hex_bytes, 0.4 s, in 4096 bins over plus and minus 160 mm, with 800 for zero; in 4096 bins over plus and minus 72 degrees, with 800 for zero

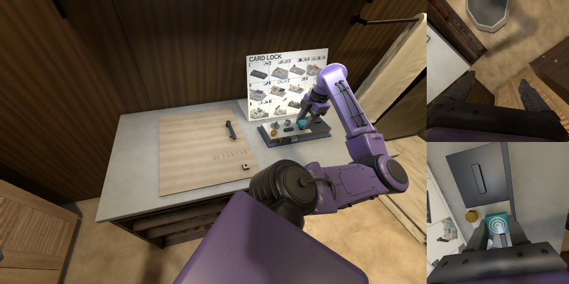R 399 473 519, 0 100 0, 20 0 -98, 43. L -400 321 -13, 0 100 0, -60 0 -80, 94. Base. Head -53 49. Camera 550, 0 76 65, 100 0 0

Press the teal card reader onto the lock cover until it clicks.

800800800800800800A69800800800800800800000800800800800800
